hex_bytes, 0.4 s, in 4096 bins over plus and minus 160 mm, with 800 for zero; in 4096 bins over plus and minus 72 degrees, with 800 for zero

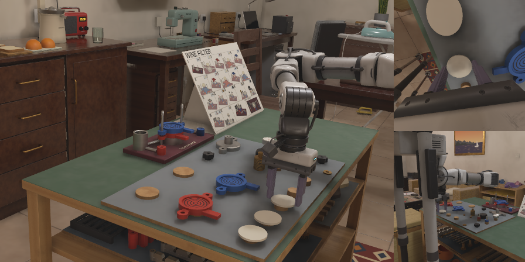R 228 460 979, 0 100 0, -86 0 51, 57. Base. Camera 497, 2 31 95, 100 -6 0

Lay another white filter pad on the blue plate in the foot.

7569755F08008008007FA800800800
